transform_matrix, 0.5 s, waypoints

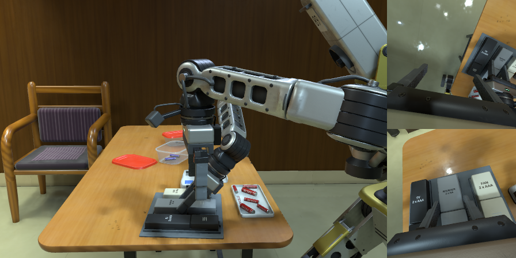R 521 -27 32, 64 -11 -76, -17 -99 0, 55. L 511 181 177, 0 0 -100, 0 -100 0, 110. Base. Camera 593 825 438, -11 -97 -23, -99 12 0
right matrix: 0.754 -0.166 0.636 0.521 -0.127 -0.986 -0.107 -0.027 0.645 0.000 -0.764 0.032; gripper: 0.055
left matrix: 1.000 0.000 0.000 0.511 0.000 -1.000 0.000 0.181 0.000 0.000 -1.000 0.177; gripper: 0.110
base: 0.000 0.000 0.000

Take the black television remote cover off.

right matrix: 0.755 -0.165 0.635 0.520 -0.126 -0.986 -0.107 -0.027 0.644 0.000 -0.765 0.044; gripper: 0.069
